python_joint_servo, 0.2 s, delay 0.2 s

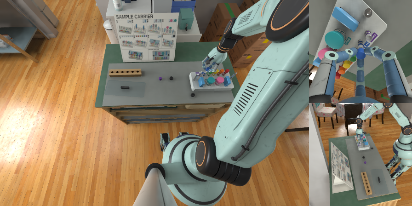R joints 19 27 97 3 48 -27, 471 -168 942, -1 0 -100, 99 10 -1, 18, tips 0 -17 146, 15 9 146, -14 8 147. Torso joints 270. Base. Camera 29 208 1493, 36 -2 -93, -4 -100 0
arm.servo_j([0.333, 0.476, 1.701, 0.057, 0.834, -0.471])
arm.gripper.move(0.018)
arm.move_thumb(0.000, -0.017, 0.146)
arm.move_index(0.015, 0.009, 0.146)
arm.move_middle(-0.014, 0.008, 0.147)
torso.move(0.270)
base.move(0.000, 0.000, 0.000)

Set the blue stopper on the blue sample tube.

arm.servo_j([0.332, 0.490, 1.706, 0.058, 0.814, -0.472])
arm.gripper.move(0.003)
arm.move_thumb(0.000, -0.012, 0.144)
arm.move_index(0.010, 0.006, 0.144)
arm.move_middle(-0.009, 0.005, 0.144)
